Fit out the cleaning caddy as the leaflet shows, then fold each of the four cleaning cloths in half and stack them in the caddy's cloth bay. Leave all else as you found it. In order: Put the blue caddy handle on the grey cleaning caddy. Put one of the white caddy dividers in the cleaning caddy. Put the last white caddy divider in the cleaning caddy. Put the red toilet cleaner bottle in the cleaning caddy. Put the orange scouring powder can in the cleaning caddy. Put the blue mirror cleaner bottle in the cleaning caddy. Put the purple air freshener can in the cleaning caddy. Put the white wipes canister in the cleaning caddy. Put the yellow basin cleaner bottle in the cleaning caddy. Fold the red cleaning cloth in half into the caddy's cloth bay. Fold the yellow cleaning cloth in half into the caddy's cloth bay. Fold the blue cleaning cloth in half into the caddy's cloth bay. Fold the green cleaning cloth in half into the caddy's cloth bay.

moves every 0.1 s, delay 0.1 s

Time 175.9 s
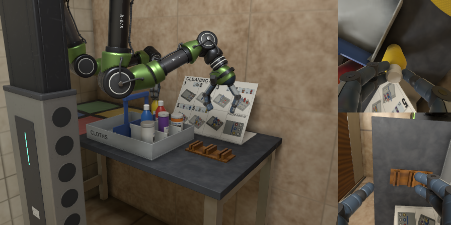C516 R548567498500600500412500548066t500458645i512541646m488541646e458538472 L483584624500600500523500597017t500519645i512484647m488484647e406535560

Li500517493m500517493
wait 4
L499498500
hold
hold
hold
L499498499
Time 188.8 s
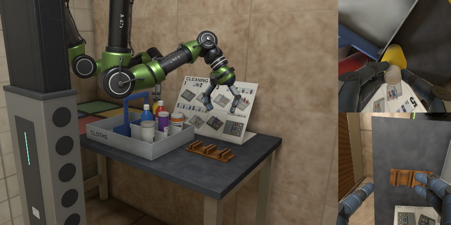C516 R548567498500600500412500548066t500458645i512541646m488541646e458538472 L485585615500600500514500599015t500516644i512483646m488484646e406536558

L500491500
L500489500
L500487501
L500486501
L499489500
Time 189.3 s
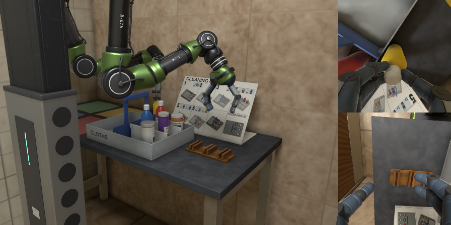C516 R548567498500600500412500548066t500458645i512541646m488541646e458538472 L486582616501600500514500599015t500516644i512483646m488484646e407536558

L499493500
hold
hold
hold
hold
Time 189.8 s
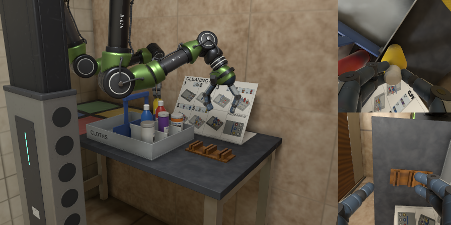C516 R548567498500600500412500548066t500458645i512541646m488541646e458538472 L486580616501600500514500599015t500516644i512483646m488484646e407535558

hold
L499496499
L499493499
L499488499
L499484499
L499480500
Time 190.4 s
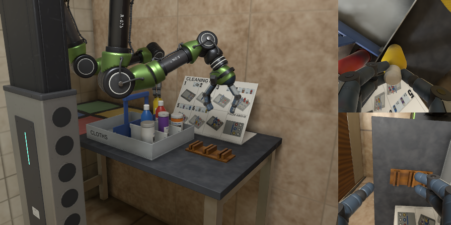C516 R548567498500600500412500548066t500458645i512541646m488541646e458538472 L486579616501600500514500599015t500516644i512483646m488484646e407535558

L499477500
L499473500
L499469499
L500467499
L500466499
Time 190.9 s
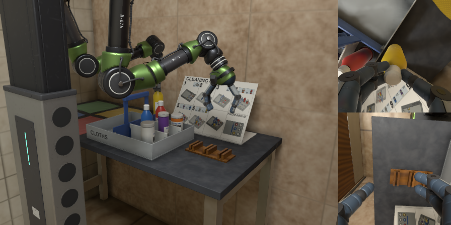C516 R548567498500600500412500548066t500458645i512541646m488541646e458538472 L486569616501600500514500599015t500516644i512483646m488484646e409535559

L500466499500501500500
L500466498
L500467497500502501500
L501466496500503501500
L501467495500504501500
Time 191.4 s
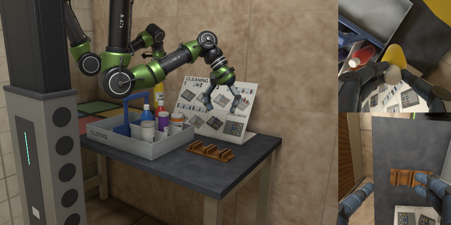C516 R548567498500600500412500548066t500458645i512541646m488541646e458538472 L486556615501600500515500599015t500516644i512483646m488484646e412533561

L502467494500505500500
L502470494499505500500
L502473494499505500500
L501477495
L501480495500503500500
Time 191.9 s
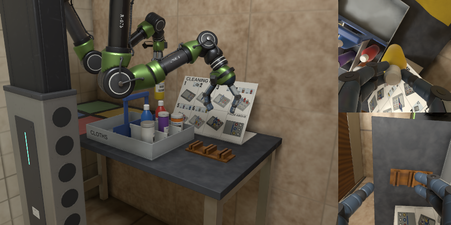C516 R548567498500600500412500548066t500458645i512541646m488541646e458538472 L488543613500600500522500598015t500516644i512483646m488484646e418531563

L500485496
L500488497500502500500
L499492498
L499495499
hold
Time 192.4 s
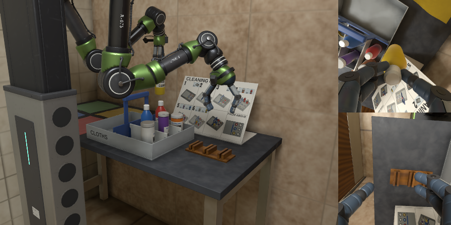C516 R548567498500600500412500548066t500458645i512541646m488541646e458538472 L488538612500600500525500597015t500516644i512483646m488484646e419530563

hold
Lt500477489m500522490
hold
hold
hold
L498499499
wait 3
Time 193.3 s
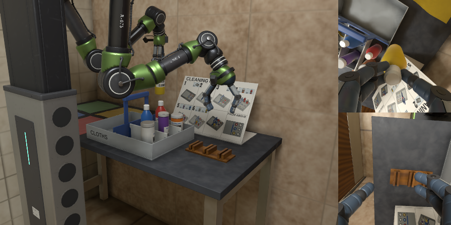C516 R548567498500600500412500548066t500458645i512541646m488541646e458538472 L488538612500600500525500597015t500516644i512483646m488484646e420530563

L499498497500501500500
L500498493500502500500
L502498488500503500500
L503498484500504500500
L504498480500505500500
L505498476500506499500
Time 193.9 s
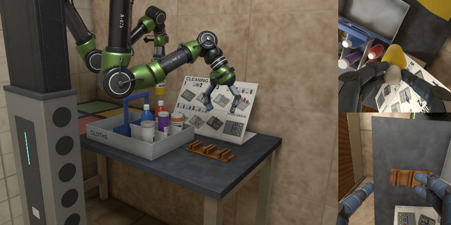C516 R548567499500600500412500548066t500458645i512541646m488541646e458538472 L489538608499600500528500596015t500516644i512483646m488484646e419531562

L506498471500507499500
L507498467500508499500
L507498465500509500500
L505497465500509500500
L501497466500508500500
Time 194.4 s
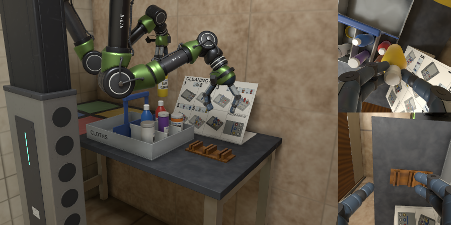C516 R548567498500600500412500548066t500458645i512541646m488541646e458538472 L492538596500600500539500592015t500516644i512483646m488484646e419532558

L496498467500508500500
L489498468500507500500
L484498469500507500500
L479498470499506500500
L477499471499506500500
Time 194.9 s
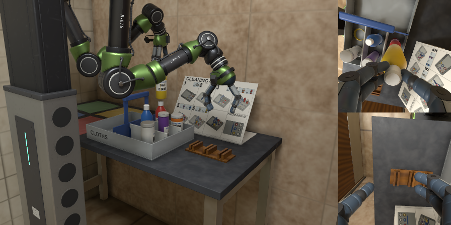C516 R548567498500600500412500548066t500458645i512541646m488541646e458538472 L489537581500600501549499587015t500516644i512483646m488484646e413534552

L476499472499506500500i500522490
L476499471500506500500
L476498471500506500500
L476498471500506500500
L475498471500506500500
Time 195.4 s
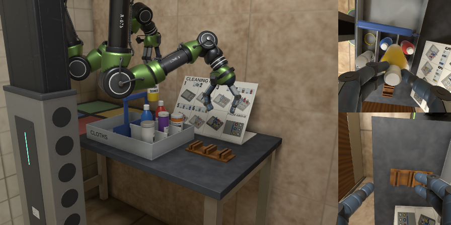C516 R548567498500600500412500548066t500458645i512541646m488541646e458538472 L480537569500600500556499583015t500516644i512483646m488484646e404537548

L475499472500505500500
L475500472499505500500
L475501472499504500500
L474502472
L474502473
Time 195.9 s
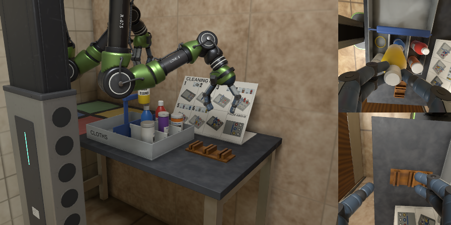C516 R548567498500600500412500548066t500458645i512541646m488541646e458538472 L471538559501600500562499579015t500516644i512483646m488484646e396538546

L475503474500501501500
L476505475
L478510477
L481514481
L486520486
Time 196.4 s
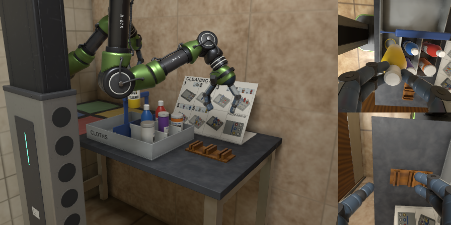C516 R548567498500600500412500548066t500458645i512541646m488541646e459539472 L462541548500600500562500578015t500516644i512483646m488484646e386539545

L491525492
L495530495
L497534498
L498535499
L499535500t500478490
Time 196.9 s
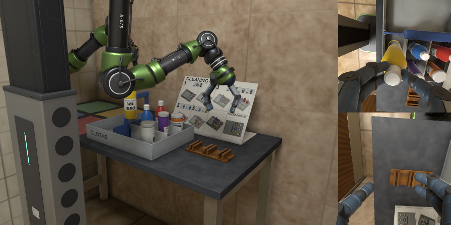C516 R548567498500600500412500548066t500458645i512541646m488541646e459539472 L459553546500600500562500578015t500516644i512483646m488484646e376539547

L499535500
L499534499
L499532499500500499500
L498529499
L498524500
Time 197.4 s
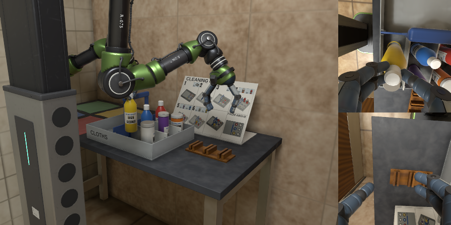C516 R548567498500600500412500548066t500458645i512541646m488541646e459539472 L459569546500600500562500578015t500516644i512484646m488484646e368538549

L498520500
L499514500
L499511499
hold
hold
